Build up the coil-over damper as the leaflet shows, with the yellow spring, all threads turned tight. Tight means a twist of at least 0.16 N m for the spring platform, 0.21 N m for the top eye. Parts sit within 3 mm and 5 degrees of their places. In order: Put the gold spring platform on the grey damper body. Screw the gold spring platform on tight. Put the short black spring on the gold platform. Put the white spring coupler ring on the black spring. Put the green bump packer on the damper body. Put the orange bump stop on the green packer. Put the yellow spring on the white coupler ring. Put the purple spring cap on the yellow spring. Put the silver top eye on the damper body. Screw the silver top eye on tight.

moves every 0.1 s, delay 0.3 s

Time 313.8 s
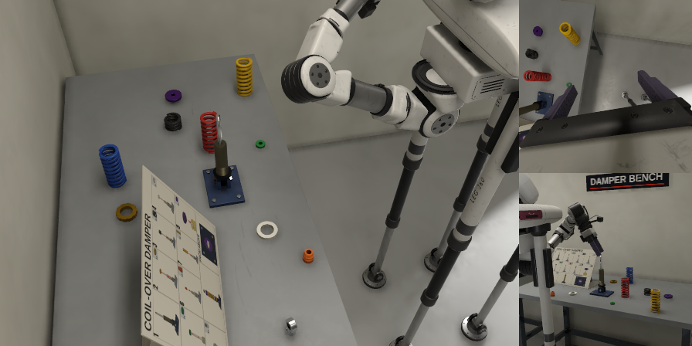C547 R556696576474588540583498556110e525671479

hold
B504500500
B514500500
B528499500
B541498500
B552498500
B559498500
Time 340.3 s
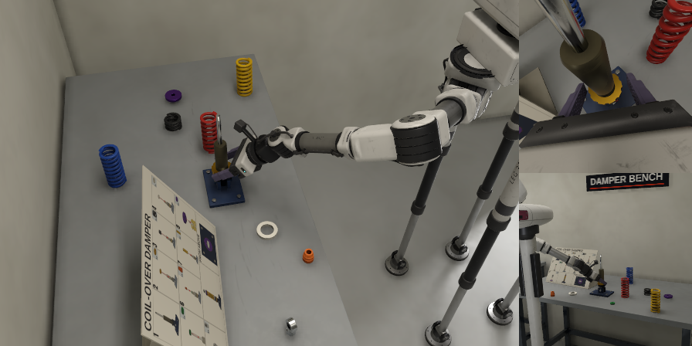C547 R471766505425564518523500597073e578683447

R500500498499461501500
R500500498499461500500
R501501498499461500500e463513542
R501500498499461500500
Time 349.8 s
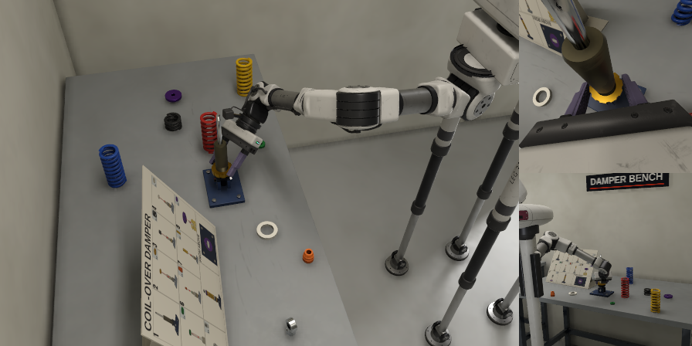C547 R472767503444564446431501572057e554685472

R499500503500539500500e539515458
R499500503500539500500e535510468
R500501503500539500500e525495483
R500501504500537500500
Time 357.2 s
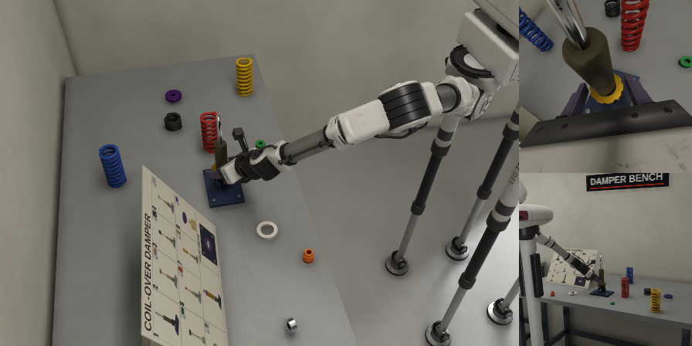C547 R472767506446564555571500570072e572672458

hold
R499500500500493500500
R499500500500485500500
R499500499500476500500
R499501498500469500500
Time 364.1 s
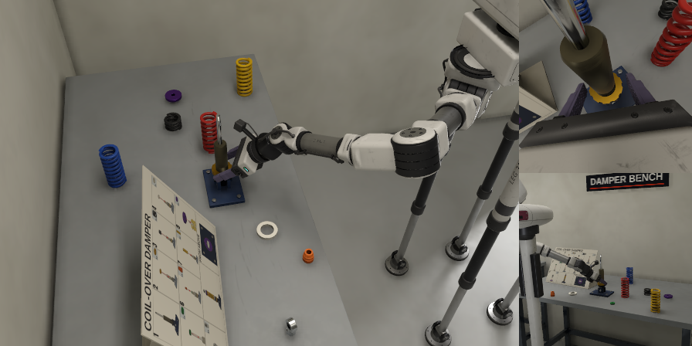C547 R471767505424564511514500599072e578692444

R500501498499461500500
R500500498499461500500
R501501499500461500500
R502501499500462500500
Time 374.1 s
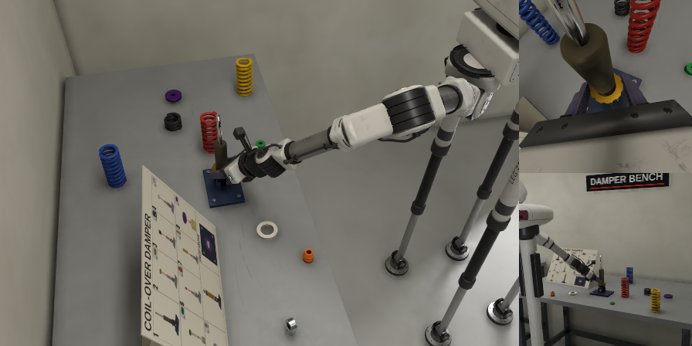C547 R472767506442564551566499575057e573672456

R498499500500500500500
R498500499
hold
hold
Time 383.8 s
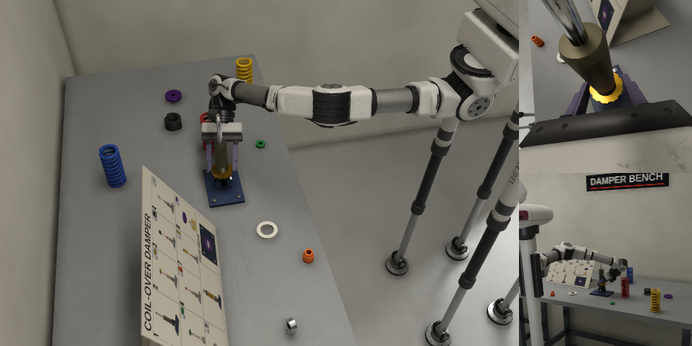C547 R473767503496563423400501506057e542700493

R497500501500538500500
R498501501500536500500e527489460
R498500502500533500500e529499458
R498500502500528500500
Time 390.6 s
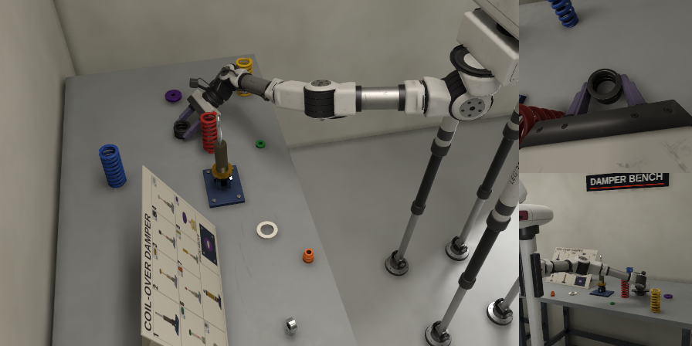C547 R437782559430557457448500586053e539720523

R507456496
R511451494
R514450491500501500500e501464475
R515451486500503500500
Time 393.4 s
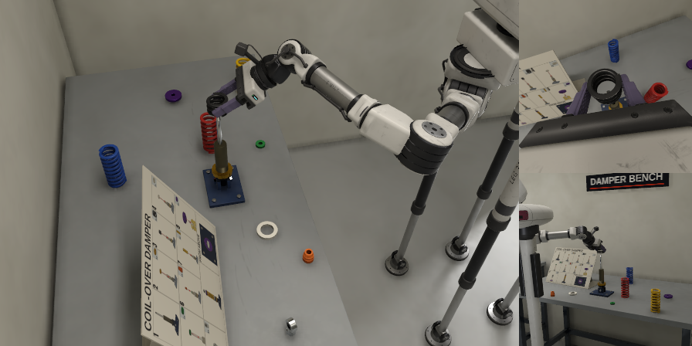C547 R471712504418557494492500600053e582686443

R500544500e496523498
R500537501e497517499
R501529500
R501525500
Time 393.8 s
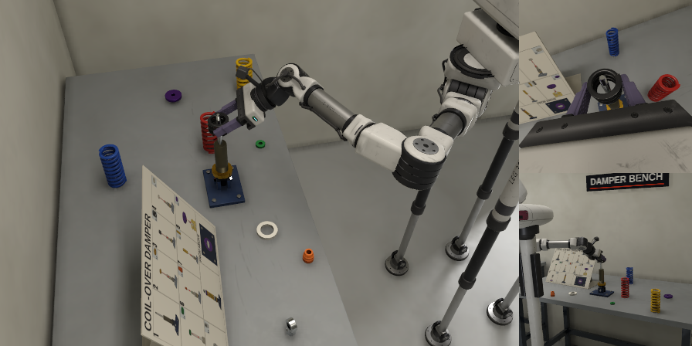C547 R471729504418556494492500600053e581695441

R500524500
R500530500
R500536499e498522500
R500537500
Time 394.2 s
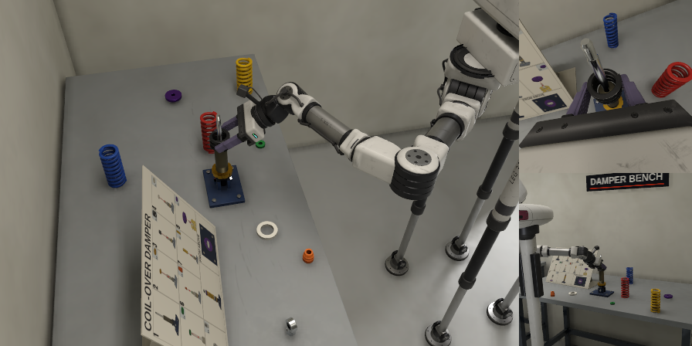C547 R471742504418556494492500600053e580702441

R500533500
R500525500e498513502
R500515500e499507501
R500506500
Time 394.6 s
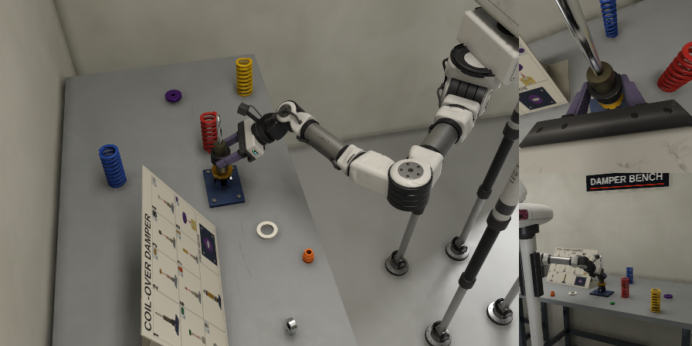C547 R471757504418556494492500600053e580712441

hold
hold
R500500500500500500517
hold
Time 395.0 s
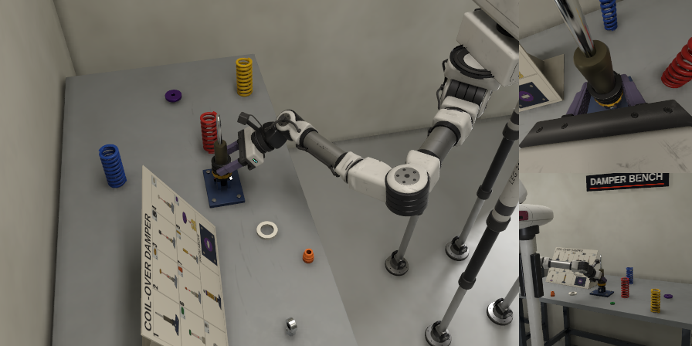C547 R471763504418557494492500600053e579716441

hold
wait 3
R502500500
R508496501
R517492501
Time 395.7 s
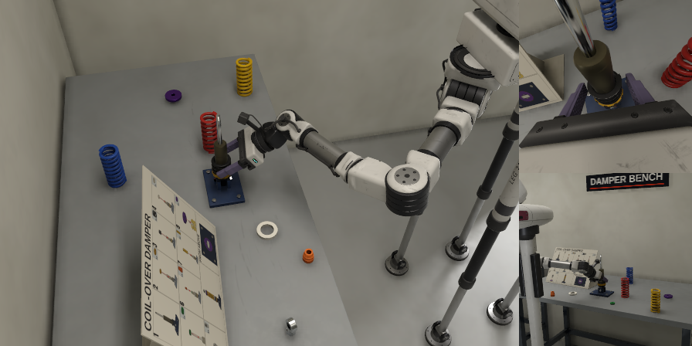C547 R471763504418556494492500600070e579716441

R529488497500499500500
R538488492500497499503e524491486
R540494480500495499500e531492484
R538503467500493498505e537494483
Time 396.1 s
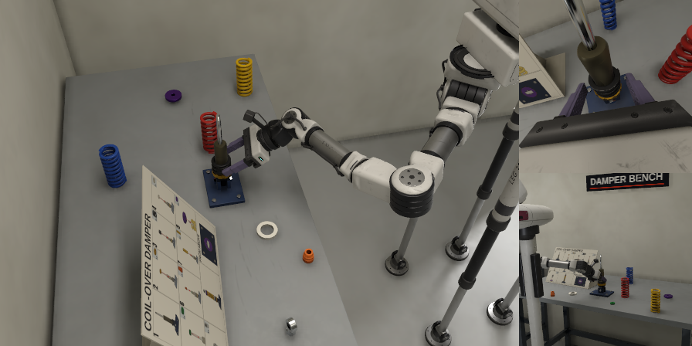C547 R476760505418556494492500600070e581716440

R536509460500491497500e541500483
R534510459500491497500e542499485
R533512458501491498500e544502488
R531514458501491498504e542501491
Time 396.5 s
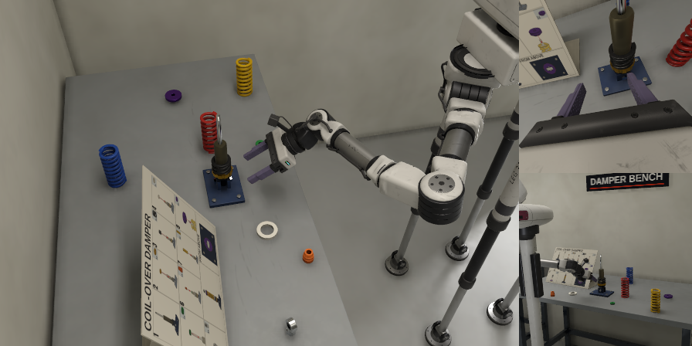C547 R493759494420558487484500599075e595713433

R526518460501490497500
R518521464500490497500
R507520475500493498500
R499517487500496499500
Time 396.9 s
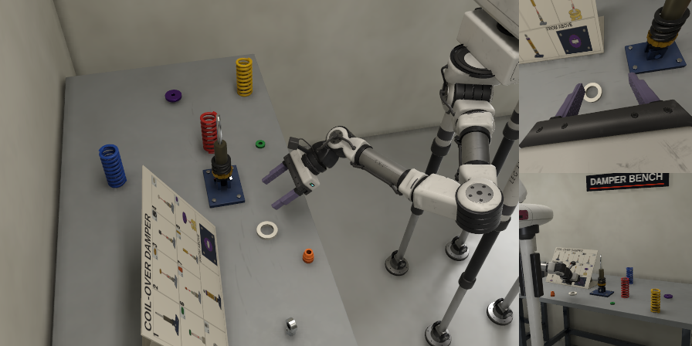C547 R507764476424561477471499596079e613713428

R498510494500498499500
hold
R500500500
hold
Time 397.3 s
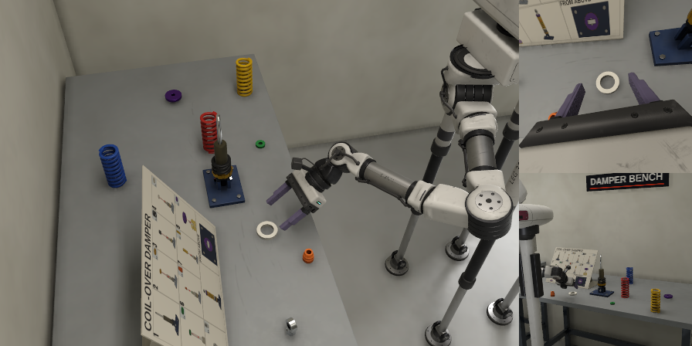C547 R509772467428563471462500593079e620718427

R499501500
R496506499
R493512498
R489519496e492510502
R486523495500500500491e489511503
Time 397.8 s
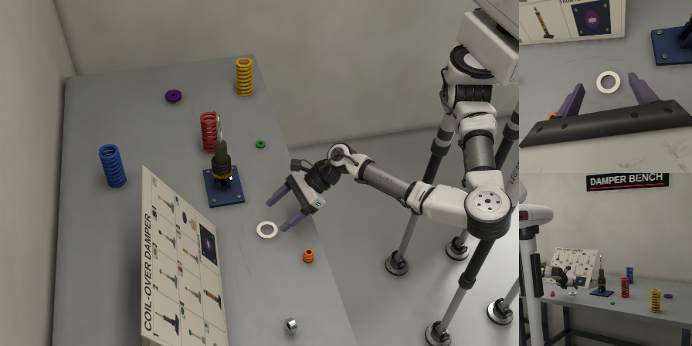C547 R509772467428563470462500593079e619718427

R488520495e491511503
R492514497e495509502
Re499506501
R499502500
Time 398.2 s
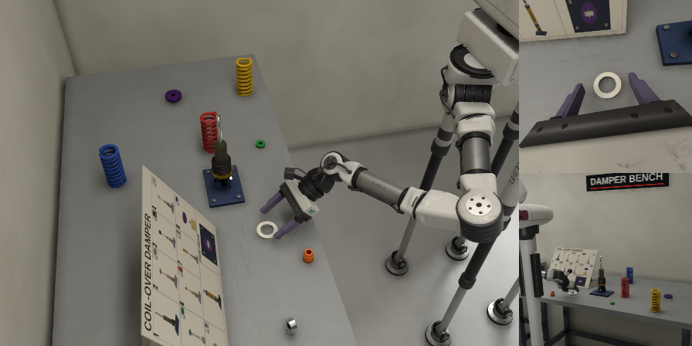C547 R505780465428563470462500593079e616722428

hold
R500500500500500500474
hold
hold
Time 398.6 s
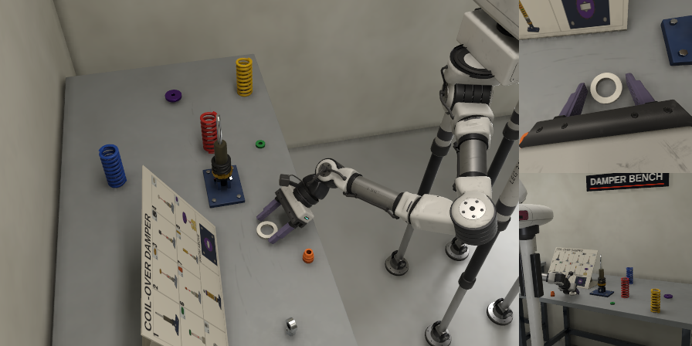C547 R502784465428563470462500593070e615725428

hold
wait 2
R500491500
R499480501e499486498
R495467504500501500500e496476497
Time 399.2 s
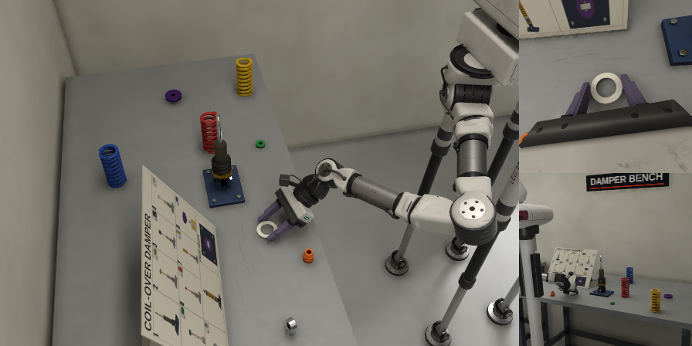C547 R502784465428563471462500593055e615725428

R491458508500503500500e491470499
R486454513500504500500e489468499
R482453516500506500500
R481453517500506500500
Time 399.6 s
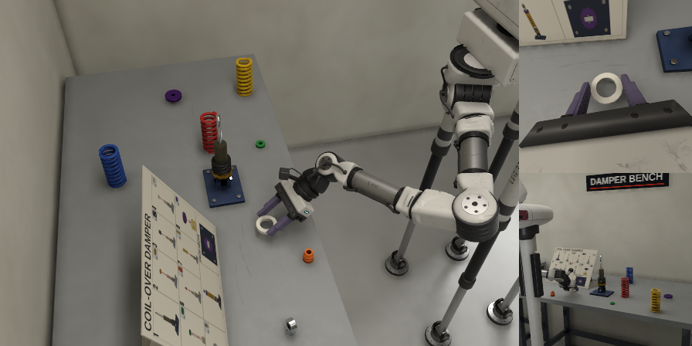C547 R502776465428563471463500593055e614720428

R481453518500506500500e485468505
R482454518500506500500e484470507
R482454519500506501500e485472508
R482454519500505501500
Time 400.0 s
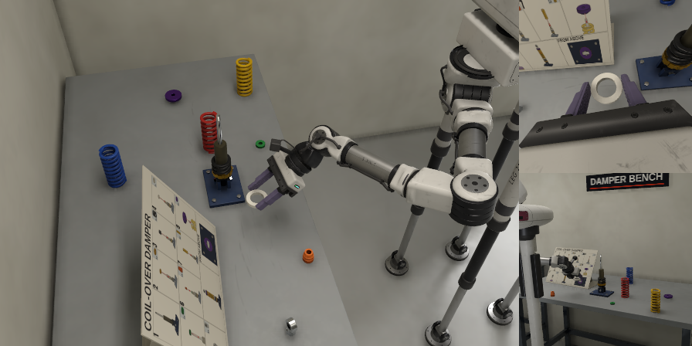C547 R495756472426563476470500595055e608707429

R483454520500505500500
R483455522500505500500
R483455522500505500500
R482456524500505500500
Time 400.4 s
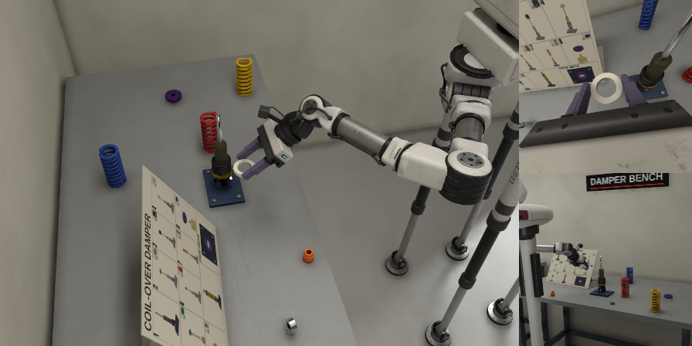C547 R487736480424563483478500597055e601694432

R482460527500505501500e481478516
R481472532500505501500
R481485534500505500500
R486499527
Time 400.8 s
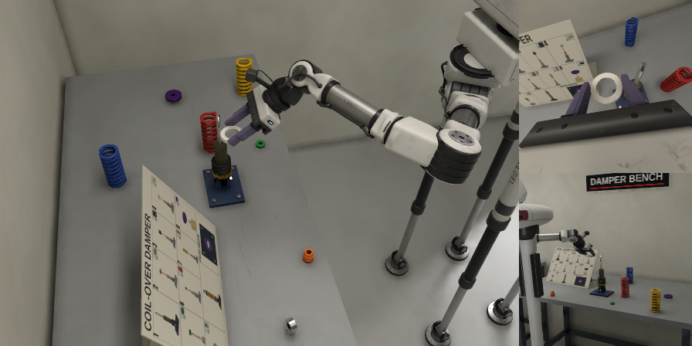C547 R480717489424563488485500599055e593684437

R492507516500502500500
R497507507
R499503502
hold
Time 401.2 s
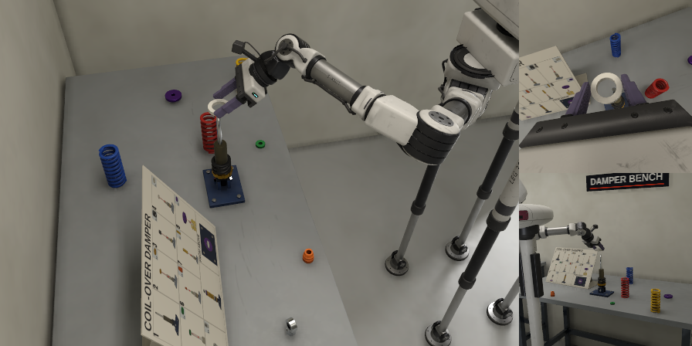C547 R472709502423563493491500600055e583680445

hold
R500508500
R499518500
R499531500500500501500
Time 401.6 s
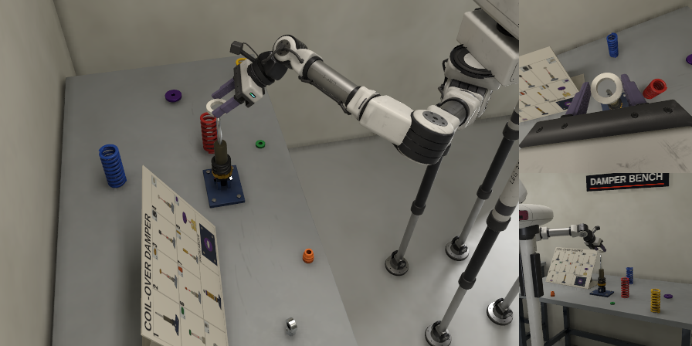C547 R471711504423563494492500600055e582680445

R500540500
R500545500
R500545500
R500538500e496519498
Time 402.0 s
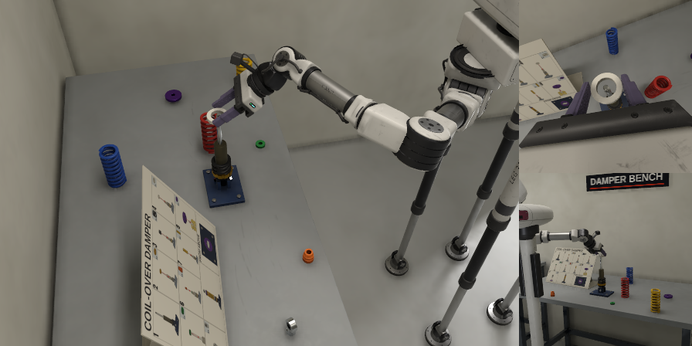C547 R471721504422563494492500600055e581684444

R500529500e497514499
R501524500e498512499
R501525500
R500528500
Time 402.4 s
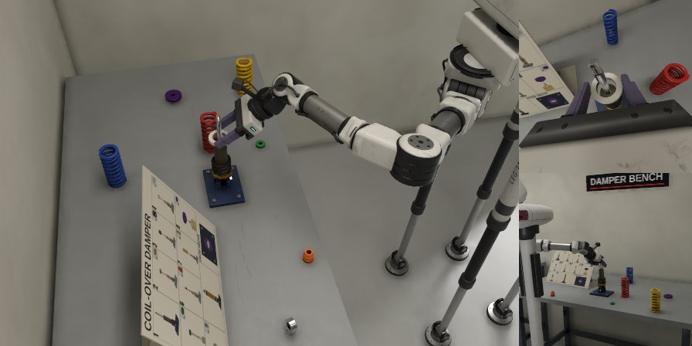C547 R471738504422563494492500600055e580694442

R499529500
R500524500
R500515500
R500507500
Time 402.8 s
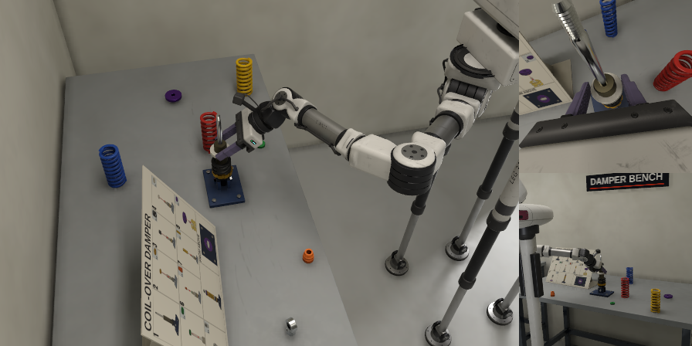C547 R471750504422563494492500600055e579700442

R500502500
hold
hold
R500501500501500499517
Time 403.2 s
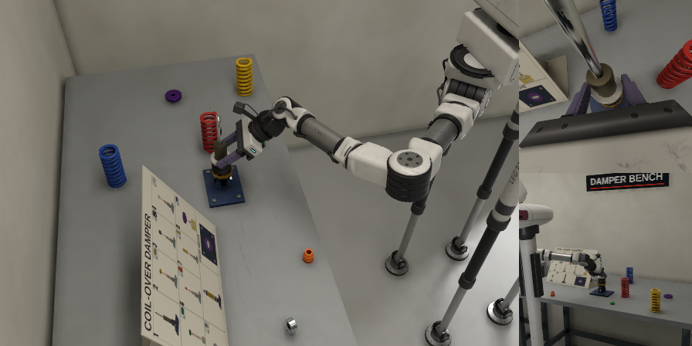C547 R471755504422562494492500600055e578705442

hold
R500501500500500500500
hold
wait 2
R505497500
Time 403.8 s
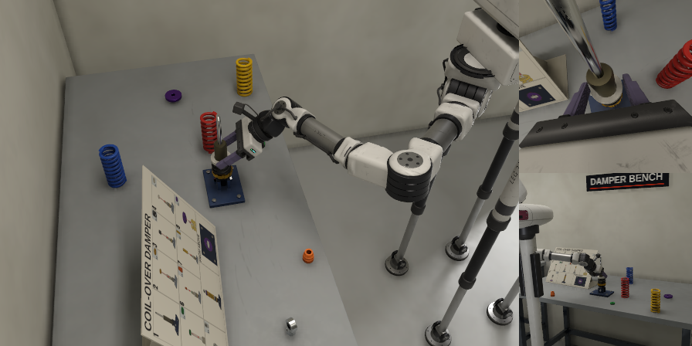C547 R471755504422563494492500600067e578706442

R513493501e507491496
R524490505
R535488511500501500500
R538494521500504500495
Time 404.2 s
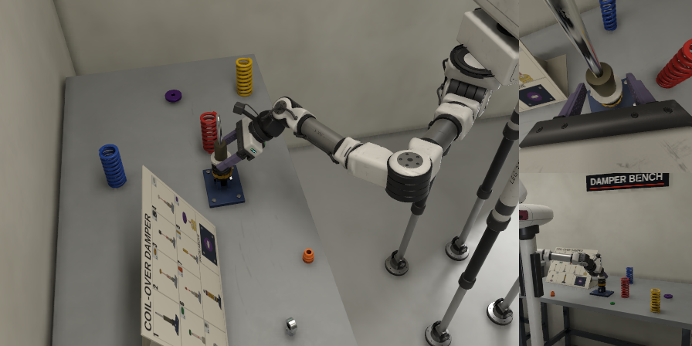C547 R472755505422563494492500600072e578706442

R535506533500507500500e501501500
R531515542500508500490e491505505
R529518544499508499500
R528519545500509499486
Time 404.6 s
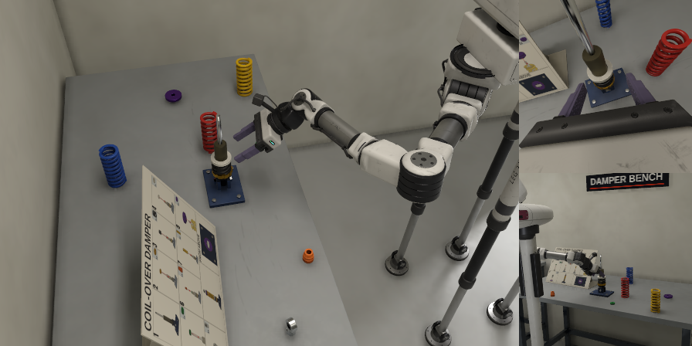C547 R485751509422563496495500600072e584703439

R527521544500509500500
R523524543500509500497
R517527540500510500500e480517516
R509526531500508500500
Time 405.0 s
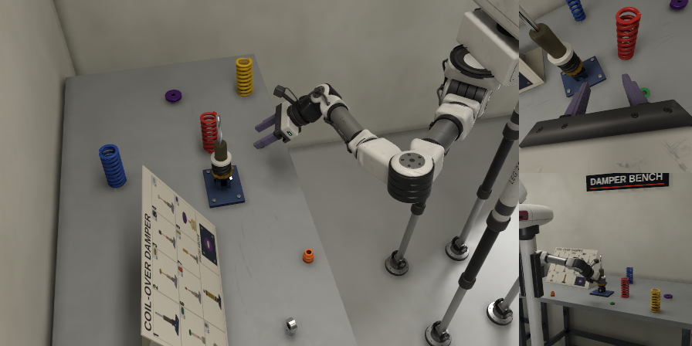C547 R497757525422563504505500600058e578707442

R501522518500506500500
R497514508
R498506502
hold
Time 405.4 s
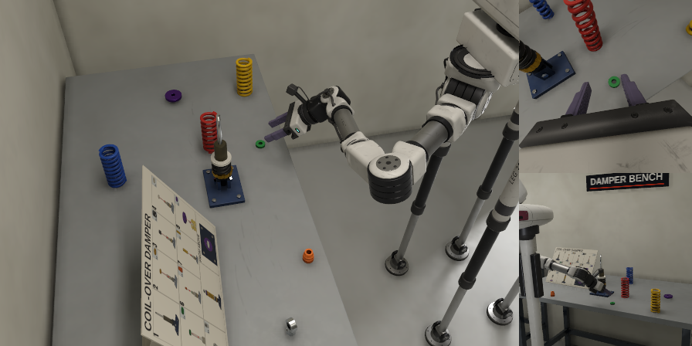C547 R506769544424563516520500598055e570715448

hold
hold
hold
R496506501
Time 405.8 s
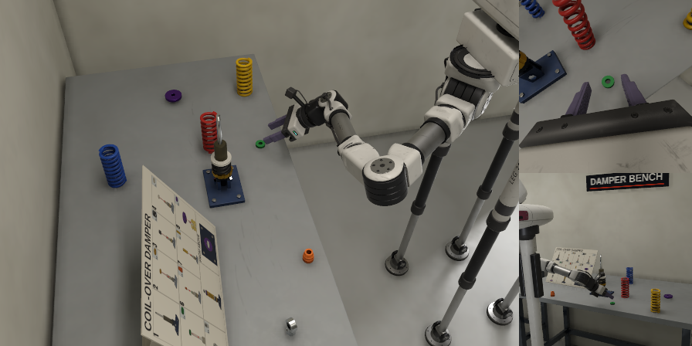C547 R505772546424563518523500597055e569717449

R492512503500500500497
R487519504
R485523505e493512508
R488520504
R492514502
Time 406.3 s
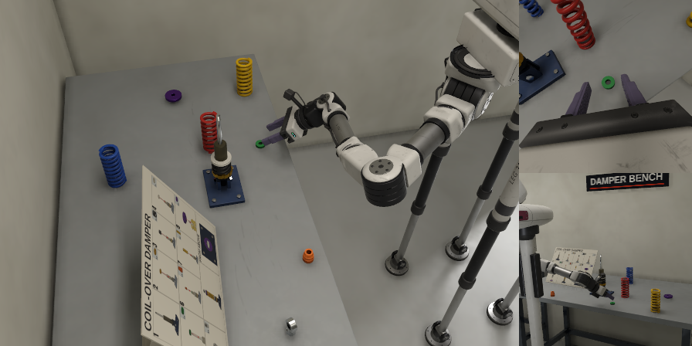C547 R503775547424563518523500597055e568719450

R496507501
hold
R500500500500501499492
R500500500500500499466
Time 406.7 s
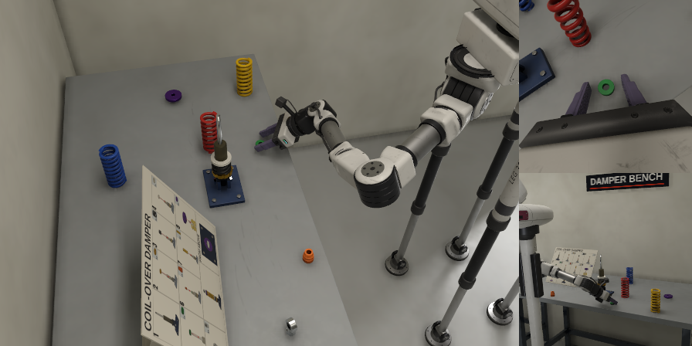C547 R498783548424563518523500597055e566724453

R500500500500500500500
hold
hold
hold
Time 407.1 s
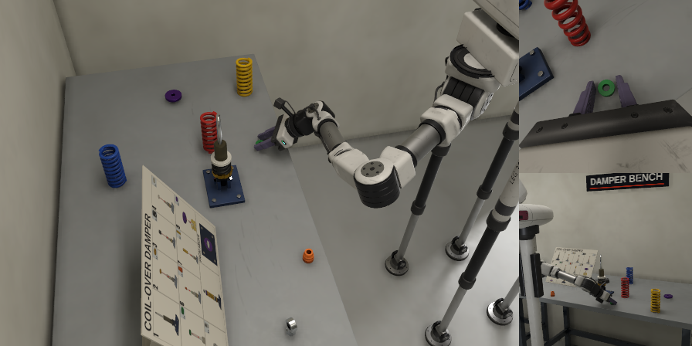C547 R498784548425563518523500597030e566724453

hold
R500490499
R499479498
R496467494500499500500e501477496
R493459489500497500500e503469493
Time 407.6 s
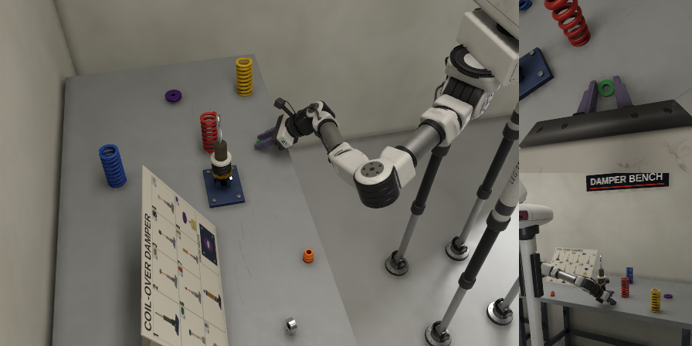C547 R498783548425563518523500597029e566724453

R490455482500496500500e507465490
R487454477500496500500
R485454476500496500500
R485455476500496500500e514468491
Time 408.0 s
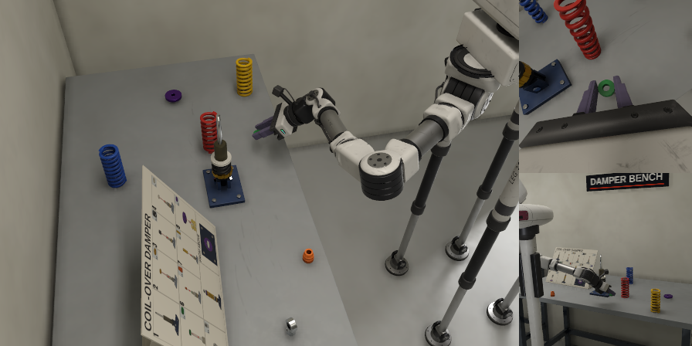C547 R496768545424563516521500598029e567715451

R485455477500496500500e513467494
R486454477500495500500e513470495
R486454475500495500500e513473497
R485455476500496501500e513474498
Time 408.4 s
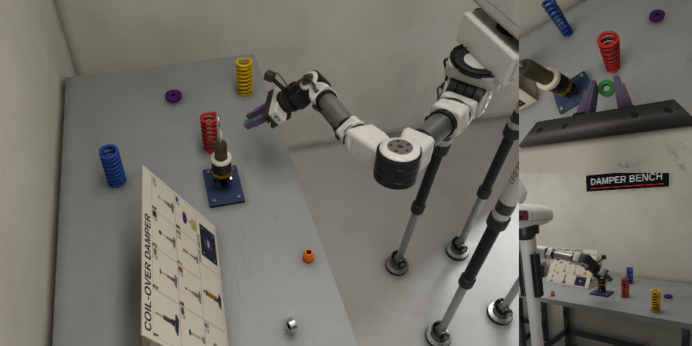C547 R489749534423563512515500599029e572701447

R485455475500495501500e512476499
R485455475499495500500
R485455475499495500500
R485458474500494500500
